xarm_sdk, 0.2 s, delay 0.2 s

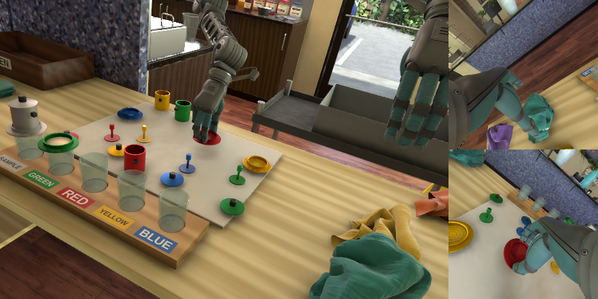R 370 -187 73, 0 0 -100, 100 3 0, 53, tips 15 11 124, 24 78 125, 6 79 124, -10 41 60. L 596 207 323, 0 0 -100, -100 0 0, 96, tips 15 12 123, 21 -106 124, 4 -106 125, -13 -107 122. Camera 1085 153 471, -81 -32 -49, -44 88 15
right.set_servo_cartesian([369.7, -187.1, 72.8, -180.0, 0.2, 91.7])
right.set_gripper_position(467)
right.move_thumb(14.6, 11.1, 124.4)
right.move_index(24.1, 78.4, 125.2)
right.move_middle(6.5, 79.3, 124.5)
right.move_ring(-9.8, 41.3, 60.1)
left.set_servo_cartesian([595.8, 206.6, 323.0, 179.9, 0.0, -90.0])
left.set_gripper_position(850)
left.move_thumb(15.1, 12.0, 123.1)
left.move_index(21.1, -105.7, 124.2)
left.move_middle(4.0, -106.2, 125.3)
left.move_ring(-12.5, -106.9, 121.6)

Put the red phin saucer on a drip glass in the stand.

right.set_servo_cartesian([463.2, -218.3, 104.7, -180.0, 0.3, 90.6])
right.set_gripper_position(329)
right.move_thumb(16.1, 26.7, 122.4)
right.move_index(23.0, 69.1, 124.3)
right.move_middle(6.5, 72.9, 123.6)
right.move_ring(-9.8, 43.0, 56.0)
left.set_servo_cartesian([596.1, 206.4, 323.5, 179.9, 0.0, -90.0])
